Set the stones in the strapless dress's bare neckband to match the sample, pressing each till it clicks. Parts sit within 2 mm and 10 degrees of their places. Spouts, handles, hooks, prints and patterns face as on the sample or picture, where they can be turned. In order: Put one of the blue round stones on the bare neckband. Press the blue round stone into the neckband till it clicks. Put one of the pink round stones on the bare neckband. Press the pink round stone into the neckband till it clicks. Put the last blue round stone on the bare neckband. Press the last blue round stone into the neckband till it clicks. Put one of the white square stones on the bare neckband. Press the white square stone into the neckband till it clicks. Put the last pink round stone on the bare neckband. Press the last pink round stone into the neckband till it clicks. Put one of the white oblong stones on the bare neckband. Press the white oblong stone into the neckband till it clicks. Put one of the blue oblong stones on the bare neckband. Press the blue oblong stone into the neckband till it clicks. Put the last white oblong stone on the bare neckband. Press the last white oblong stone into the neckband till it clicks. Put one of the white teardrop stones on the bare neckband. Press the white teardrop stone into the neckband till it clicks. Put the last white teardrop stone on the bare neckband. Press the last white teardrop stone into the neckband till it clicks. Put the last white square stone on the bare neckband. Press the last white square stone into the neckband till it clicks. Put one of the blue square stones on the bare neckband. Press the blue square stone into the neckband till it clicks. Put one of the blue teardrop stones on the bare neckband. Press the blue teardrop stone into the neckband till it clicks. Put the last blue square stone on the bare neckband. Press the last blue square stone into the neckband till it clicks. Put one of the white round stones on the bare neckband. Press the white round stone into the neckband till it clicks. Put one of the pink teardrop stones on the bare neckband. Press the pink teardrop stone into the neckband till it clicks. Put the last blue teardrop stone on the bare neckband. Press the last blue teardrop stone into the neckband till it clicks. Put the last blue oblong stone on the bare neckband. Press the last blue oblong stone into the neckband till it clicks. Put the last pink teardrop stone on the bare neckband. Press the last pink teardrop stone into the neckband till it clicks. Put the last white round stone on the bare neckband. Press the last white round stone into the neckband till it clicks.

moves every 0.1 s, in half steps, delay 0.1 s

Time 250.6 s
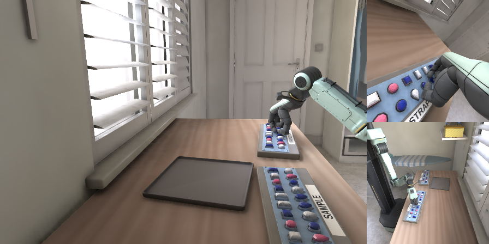C513 R594578512499600501479499598005t522539624i524575631m508552589r487549580e657563429

R500558500
Rt501495510
Rt501494511
Rt502493513i500501500
R500546504t502488513i500504499
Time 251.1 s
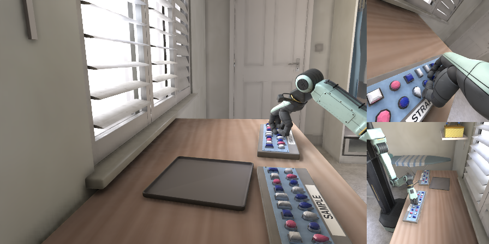C513 R594579511498600501479498598003t521542620i524575631m508552589r487549580e658563428

R500518504t502482515i499508499
R502488505t502480515i498510500
R507474501498500496500t502478512i499506500
R514470498t501483506i500502500
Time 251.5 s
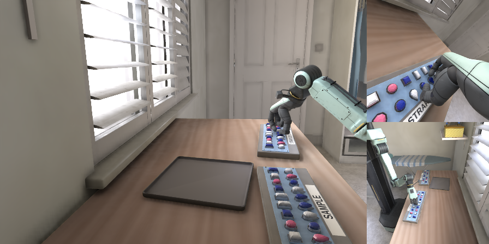C513 R594576512499600500480500598018t523531632i523584630m508552589r487549580e656563430

R524464500t499498498i500499500
R535464504t499507494
R544458509t499509494
R550450508
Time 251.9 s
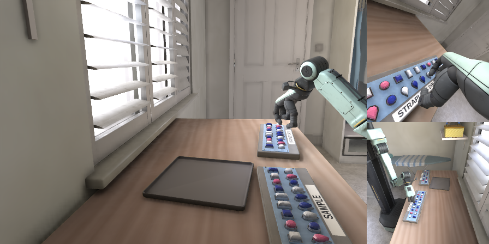C513 R600568512500600500479500598024t523525631i523584630m508552589r487549580e656563431

R545452506
R535460504
R523472503
R514482502
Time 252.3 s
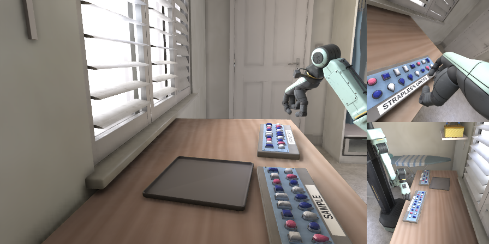C513 R609558514500600500479500598021t523528629i523584630m508552589r487549580e656562435

R505492502
hold
hold
R500504509t500499500i500502500
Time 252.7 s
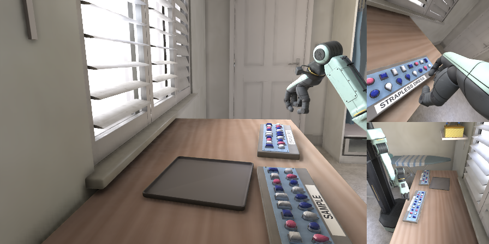C513 R610557514500600500479500598021t523528629i523584630m508552589r487549580e656561437

R499508522
R496514539
R493520553
R494526569
